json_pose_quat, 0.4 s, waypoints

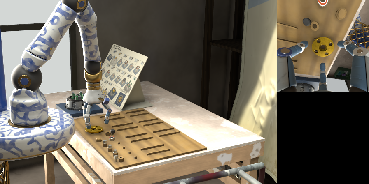R 320 150 55, -1 0 -100, -100 0 1, 90, tips 0 -53 147, 46 26 146, -46 26 147. Base. Camera 144 -1590 708, 20 94 -29, 98 -21 1
{"arm": {"position": [0.320, 0.150, 0.055], "rotation": [0.004, 0.706, -0.708, -0.002], "gripper": 0.090, "thumb": [0.000, -0.053, 0.147], "index": [0.046, 0.026, 0.146], "middle": [-0.046, 0.026, 0.147]}, "base": [0.000, 0.000, 0.000]}

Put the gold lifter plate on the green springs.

{"arm": {"position": [0.319, 0.151, 0.024], "rotation": [0.000, 0.703, -0.712, -0.001], "index": [0.046, 0.026, 0.147], "middle": [-0.046, 0.027, 0.147]}}
